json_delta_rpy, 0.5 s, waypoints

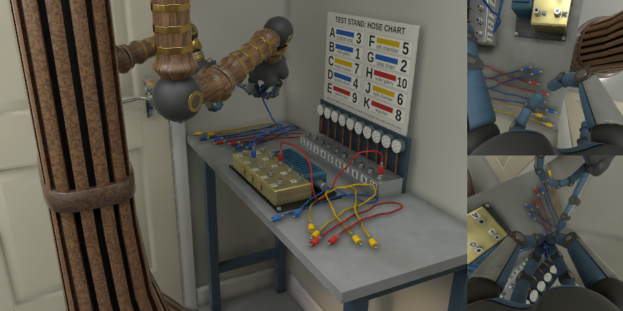R 467 176 1082, 12 65 -75, 92 20 32, 8, tips 0 -14 179, 13 0 179, 1 13 179, -14 3 179. L 373 323 991, 23 -37 -90, -64 -76 14, 19, tips 0 19 163, 146 0 157, 0 -19 163, -146 0 157. Camera -202 -1204 1485, 35 86 -38, 92 -39 -3

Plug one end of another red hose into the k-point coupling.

{"right": {"position": {"x": 40.8, "y": 3.5, "z": -5.1}, "rotation": {"roll": -8.3, "pitch": 4.3, "yaw": -18.6}, "grip": 0.00, "thumb": {"thumb_x": 0.0, "thumb_y": 30.7, "thumb_z": -21.9}, "index": {"index_x": -41.8, "index_y": 0.0, "index_z": -34.8}, "middle": {"middle_x": -1.1, "middle_y": -42.8, "middle_z": -35.8}, "ring": {"ring_x": 40.8, "ring_y": -3.1, "ring_z": -33.8}}, "left": {"position": {"x": -1.4, "y": 25.1, "z": -43.6}, "rotation": {"roll": 8.7, "pitch": 7.9, "yaw": 17.6}, "thumb": {"thumb_x": 0.0, "thumb_y": 0.2, "thumb_z": 0.2}, "index": {"index_x": -0.1, "index_y": 0.0, "index_z": 0.1}, "middle": {"middle_x": 0.0, "middle_y": -0.8, "middle_z": 0.4}, "ring": {"ring_x": 0.3, "ring_y": 0.0, "ring_z": 0.4}}}
